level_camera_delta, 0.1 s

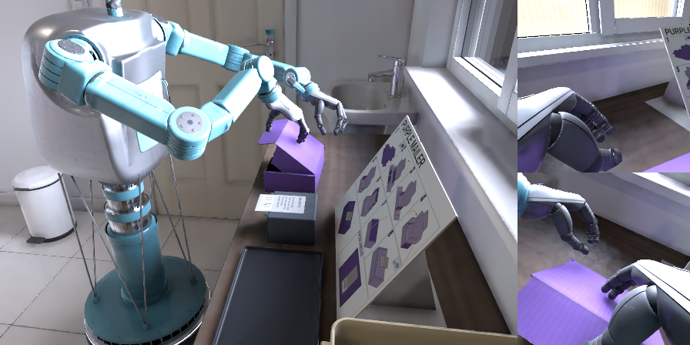R 60 441 1103, -15 91 38, 94 25 -22, 81, tips 15 -1 124, 21 95 125, 4 95 125. L 202 461 1157, -4 77 -63, -96 14 23, 21, tips 15 -29 124, 21 -65 125, 4 -65 125. Base. Camera 586, -2 46 89, 100 4 0

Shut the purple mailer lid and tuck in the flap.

R500500500500500500499t500500500i500500500m500498500 L494512468501501499499t500500500i500500500m500501500 B500500500
